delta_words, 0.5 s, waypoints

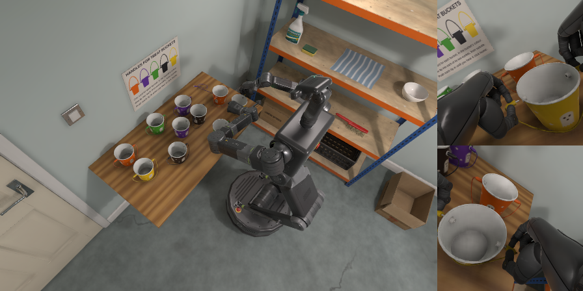R 264 1270 1178, -8 99 -10, -80 0 60, 0, tips 18 37 105, 19 55 108, 7 45 62, -10 43 56, -22 42 51. L 172 1269 1057, -17 90 39, 74 38 -55, 0, tips 18 -36 107, 19 -54 108, 7 -45 63, -10 -43 56, -22 -42 51. Base. Camera 2143, 6 85 52, 100 -7 0

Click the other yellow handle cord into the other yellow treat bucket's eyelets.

R left 2 up 1 near 2 open 1t502512493i503488492m500500500r500500500l500500500 L right 3 down 1 away 5 open 1t502487493i503515489m500500501r500500500l501501501 B500500500
